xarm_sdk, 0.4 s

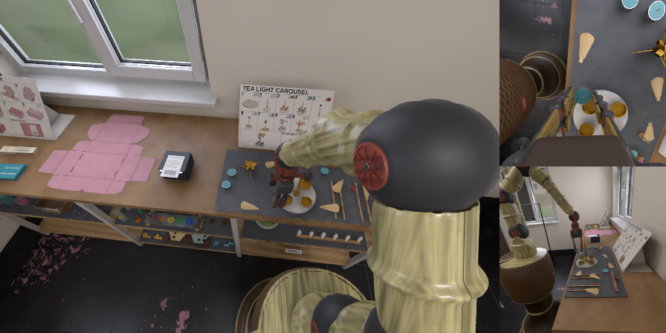R 434 92 94, 1 2 -100, 100 8 1, 36. Base. Camera 46 194 865, 57 1 -82, 2 -100 0
arm.set_servo_cartesian([433.7, 92.3, 94.1, 179.5, -0.9, 94.5])
arm.set_gripper_position(231)
base.move(0.0, 0.0, 0.0)

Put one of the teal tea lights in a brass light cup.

arm.set_servo_cartesian([456.9, 47.8, 75.7, 179.6, 0.1, 94.9])
arm.set_gripper_position(1)
base.move(0.0, -0.1, 0.0)
